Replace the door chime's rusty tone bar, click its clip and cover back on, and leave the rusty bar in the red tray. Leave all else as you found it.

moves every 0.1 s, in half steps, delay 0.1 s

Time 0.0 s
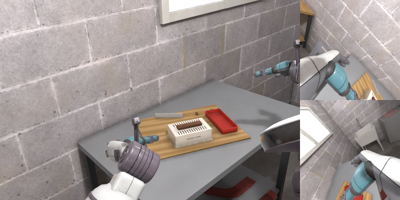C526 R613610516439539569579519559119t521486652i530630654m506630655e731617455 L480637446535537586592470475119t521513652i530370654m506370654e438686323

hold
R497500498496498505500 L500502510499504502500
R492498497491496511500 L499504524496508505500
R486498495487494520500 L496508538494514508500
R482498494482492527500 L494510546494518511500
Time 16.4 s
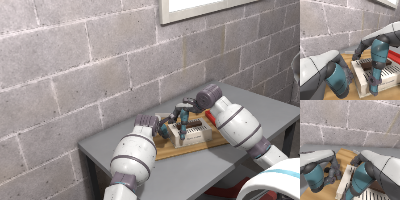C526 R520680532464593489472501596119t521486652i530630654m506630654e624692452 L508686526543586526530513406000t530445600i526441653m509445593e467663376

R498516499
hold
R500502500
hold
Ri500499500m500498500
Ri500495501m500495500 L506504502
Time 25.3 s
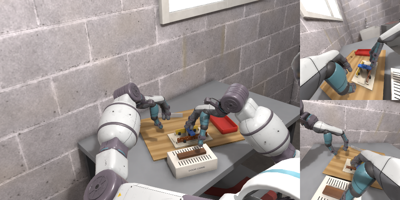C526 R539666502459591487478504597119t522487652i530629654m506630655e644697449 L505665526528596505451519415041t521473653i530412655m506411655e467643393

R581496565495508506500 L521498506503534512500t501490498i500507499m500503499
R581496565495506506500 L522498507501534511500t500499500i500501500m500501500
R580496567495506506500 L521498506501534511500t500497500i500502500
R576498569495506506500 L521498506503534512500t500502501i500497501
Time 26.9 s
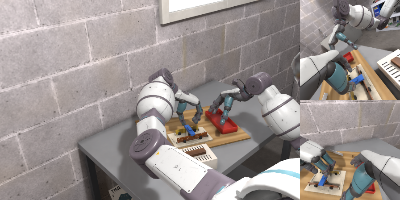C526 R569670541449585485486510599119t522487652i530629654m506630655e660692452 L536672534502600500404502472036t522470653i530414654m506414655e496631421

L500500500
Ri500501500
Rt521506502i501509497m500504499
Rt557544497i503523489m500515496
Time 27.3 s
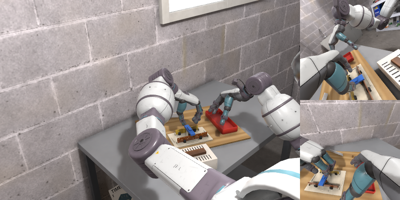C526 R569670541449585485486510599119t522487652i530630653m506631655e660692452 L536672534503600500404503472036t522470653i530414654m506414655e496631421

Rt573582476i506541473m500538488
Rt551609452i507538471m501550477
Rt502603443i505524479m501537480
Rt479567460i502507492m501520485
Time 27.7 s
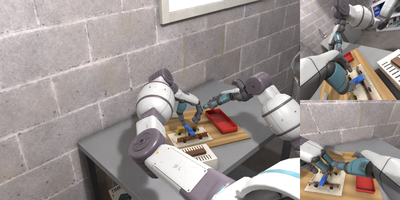C526 R569670541449585485486510599075t602577622i536670627m506675639e660692452 L536672534503600501404503472036t522470653i530414654m506414655e496631421

Rt475533481i500503497m500507493
Rt489506499i496489511m499494505
Rt494485511i489454530m499452524
Rt487466517i489413535m500392509
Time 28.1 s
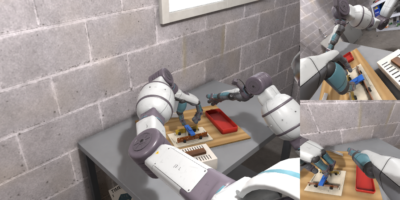C526 R569670541449585485486510599031t576625594i535670628m506682633e660692452 L536672534503600500404503472036t522470653i530414654m506414655e496631421

Rt473451511i493402520m502382465
Rt460445498i499427502m503419440
Rt469460492i501463495
Rt481476495
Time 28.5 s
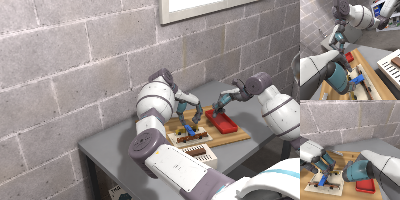C526 R569670540449585485486510599000t545570607i526564655m508557603e660692452 L536672534503600500404503472036t522470653i530414654m506414655e496631421

Rt489494495i500502501m500499495
Rt490495496i499504500
Rt495498497i500498498
Ri500499499
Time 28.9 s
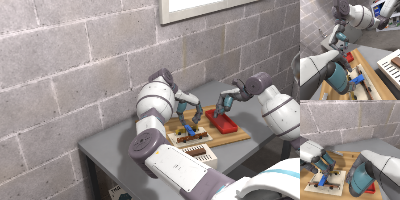C526 R569670541449585485486510599000t533556603i526559653m508555593e660692452 L536672534503600500404503472036t522470653i530414654m506414655e496631421

Rt497499497i500499500
Rt497500497i500499501
Ri500498500 L500502500t500498500i500501500m500501500
R487512500i500498500 L500516500
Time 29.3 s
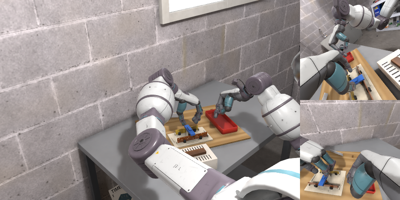C526 R569670541449585485486510599000t530554600i526559653m508555593e660692452 L536672534503600501404503472036t522470653i530414654m506414655e496631421

R471524498i500499500 L499532502t500491498i500504499m500503499
R457538497i500501500 L499540502t500499500i500501500m500501500
R451542498 L499536502t500495499i500503500m500502500
R454544494 L499530502t500503501i500499501m500500501
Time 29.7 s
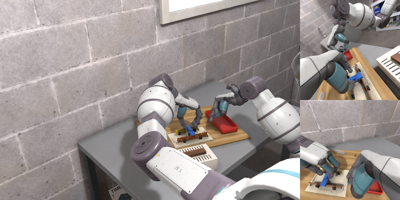C526 R562676540449585484486510599000t530554600i526559653m508555593e657694451 L536679534503600500404503472029t522465653i530416654m506416654e497633421

R462542493i500499500 L500524500
R475536493i500500501 L503514500i500499500m500499500
R484528495 Lt500502500
R490518497 L500500500
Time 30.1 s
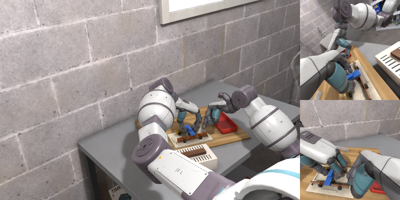C526 R554684539449585484486510599000t530554600i526560654m508555593e653697448 L536683535503600500404503472031t522467653i530416655m506416655e498636421

hold
hold
hold
R497504498 Lt500497500i500502500m500503500
R492508497 Lt500495500i500504500m500505500
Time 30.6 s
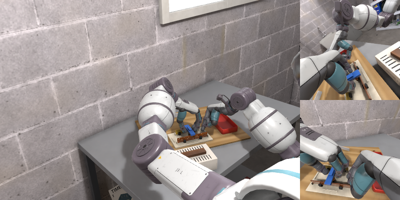C526 R553686539449585485486510599000t530554600i526560654m508555593e652698447 L535683535503600501404503472032t521468653i530416654m506416655e498636421

R490512497 Li500504500m500505500
R490512497 Lt500496500i500504500m500505500
R490514497 Lt500496500i500504500m500505500
R490514497 Li500504500m500505500
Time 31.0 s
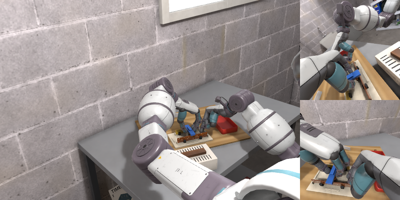C526 R551688538449585485486510599000t530554600i526560654m508555593e651698446 L535683535503600500404503472022t522463653i530420654m506421655e498636421

R492514497 Lt500499500i500505500m500500499
R494512498 L500500500t500493498i500504499m500503499
R496518499 Lt502477492i500513495m500508496
R497526498 Lt504463485i499522491m501513495
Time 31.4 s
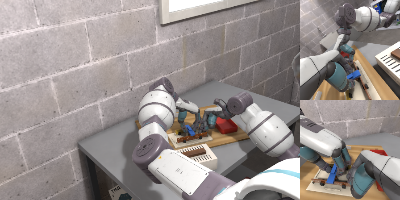C526 R550690538449585485486509599000t530554600i526559653m508555593e650699445 L536683535502600501404503472019t522462653i530423655m506422654e498636421

R498534496i499502501 Lt505461483i499524490m501514494
R496542495498500499500i499503501 Lt505461483i499525490m501514494
R496548495i499504501 L500492503
R496552492 L499482504
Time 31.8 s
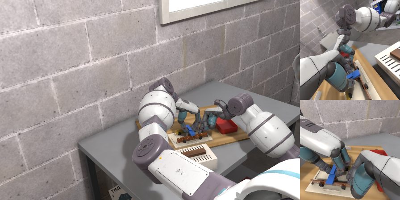C526 R550690539448584487486507599000t530554600i527556652m508555593e651699444 L536683534502600501404503472015t521460653i528424654m506424654e498636421

R496552492i498507502 L498476506
Ri498505502 L498482506
Ri498506502 L497494508
Ri498506502
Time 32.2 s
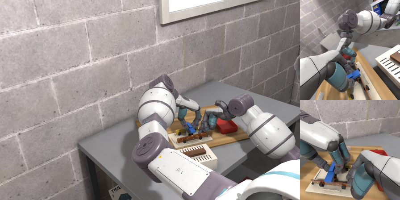C526 R550690538447584487486507599000t530552601i527556652m508555593e651700444 L536679534502600501404503472015t521460653i528424654m506424654e498634421

Ri498509503
hold
Ri497511504
Ri497512504
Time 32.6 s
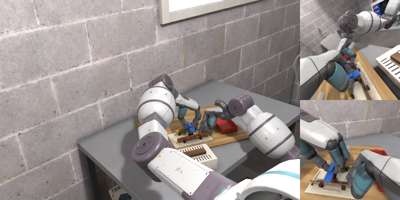C526 R550690539447584487487507599000t530553600i527555652m508555593e651700444 L536678534503600501404503472015t521460653i528424654m506424654e498634421

Ri497513504 L498506509
Ri497514504 L497506510
L497506510
Ri497515504
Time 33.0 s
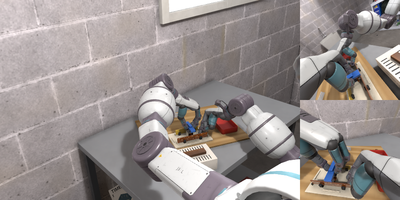C526 R550690539447584487487507599000t530554600i527556652m508555593e651700444 L536679534503600501404503472015t521460653i528424654m506424654e498634422

Ri496515504
Ri496516504
L497504508
L497488508
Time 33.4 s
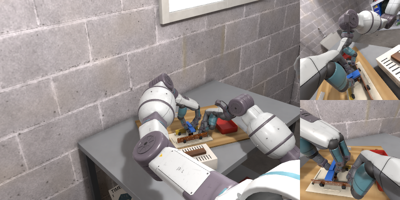C526 R550690538447584487486507599000t530553600i526557653m508555593e651700444 L536679535502600501404503472015t521460653i528424654m506424654e498634422

Ri496516504 L494468508500498500500
R500538497i496517504 L471460508504492495500e469484488
R504518495 L440464509506484489500
R507496498i496517504 L413478508507478485500
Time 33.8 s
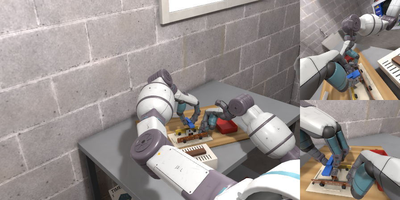C526 R550690538447584486486507599000t530553600i526558653m508555593e651700444 L534672535503600502405504470015t521460653i528424654m506424654e495631421

R508474499 L407492506509476482500
R510450497503496492500 L406502503512476481500
R510434490508492486500i501494499 L405502502512474481500
R508428486515490481500i502489497 L403502501511474483500
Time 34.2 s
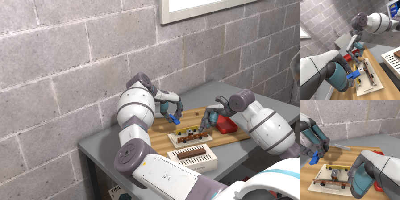C526 R552685537450586486485508599000t530554600i524572657m508555593e651698447 L515669537515598510413518455015t521460653i528424654m506424654e485635413

R506430482520488475500i502490497 L403504501511474483500e462518461
R506432482519486472500i501496499 L412504503511476483500e467516464
R505436484517486475500 L420504502509478485500
R505450486513490480500 L438506502507482488500
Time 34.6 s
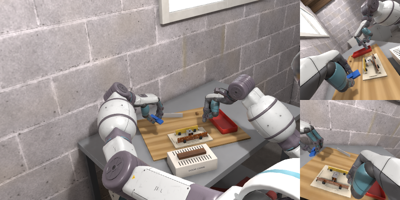C526 R554669534467594494478498598000t530554600i526559654m508555593e653689457 L494668538525594522426533441015t521460653i528424654m506424654e477639405

R505464491511492486500 L456502501505488494500
R504482495 L476502502502494497500
R501494498500498497500
hold
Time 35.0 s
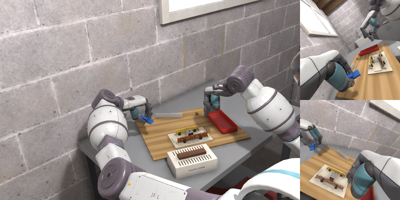C526 R556660532478597501472492596000t530554600i526560654m508555593e654684463 L484668538529592528435540436015t521460653i528424654m506424654e475641402

hold
R500504500500500500500
hold
L500502497
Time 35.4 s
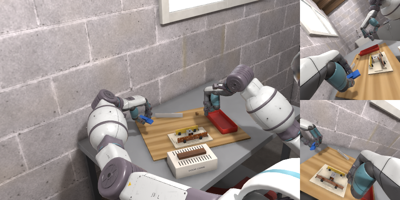C526 R556660532478598501472493596000t530554600i526560654m508555593e653683463 L484669539529592528435540436015t521460653i528424654m506424654e475641402

L502502494
L502500494
hold
hold
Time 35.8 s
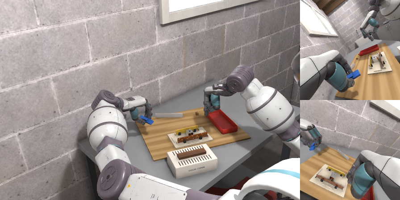C526 R556661532478598501472493596000t530554600i526560654m508555593e654683463 L484669538529592528435540436015t521460653i528424654m506424654e474642401

hold
Rt500501500
Rt500502508i499512503m500500506
Rt497489537i498530505m499505527
Rt493458553i500552503m498532552
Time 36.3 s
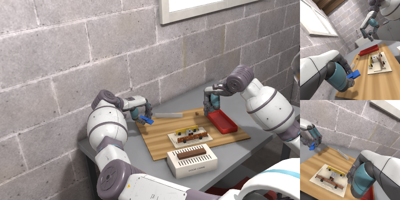C526 R556661532478598501472493596000t530555604i526565655m508554596e654683463 L484668538529592528435540436015t521460653i528424654m506424654e474642401

Rt492436542i503552499m498562554
Rt495444519i505544495m499570534
Rt498466501m500542511
Rt499486498m500522500
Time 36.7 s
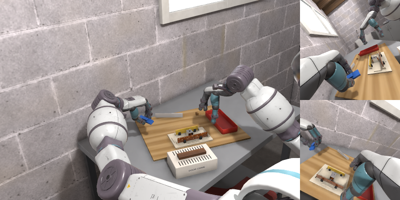C526 R556661532478598501472493596104t522495654i528621656m506618655e654683463 L484668538529592528435540436015t521460653i528424654m506424654e474642401

hold
hold
R498504499t500505501i500496501m500494500
R497510498t500509501i500492501m500490500 Lt504462483i501526489
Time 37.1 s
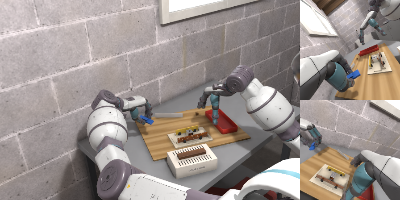C526 R556661532478598501472493596119t521487652i529629654m506630655e654683463 L484668538529592528435540436015t521460653i528424654m506424654e474642401

R494516498t500512501i500490500m500488500
R494518498t500511500i501494499m500490500
R494520498t500511500m500490500
R494522498t500511500i500496499m500489500
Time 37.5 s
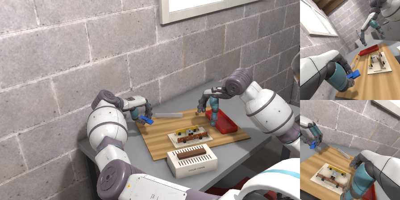C526 R555664531478598500472493596095t521500653i530616655m506616655e654685462 L484668538529592528435540436015t521460652i528424654m506424654e474642401

R494524498t500511500i500493500m500489500
R492524497t500512500i500490500m500489500
R491524498t500511500i500489500m500489500
R493522499t500510500i500489500m500489500e506506495
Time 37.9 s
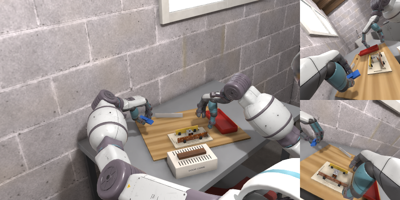C526 R553669531478598500471493596071t521514653i530608655m506602655e654687460 L484668538529592528435540436015t521460652i528424654m506424654e474642401

R494520498t500509500i500489500m500488500
R496518499t500508500i500489500m500488500
R496514499t500508500i500489500m500488500
R497512498t500509500i500489500m500495500
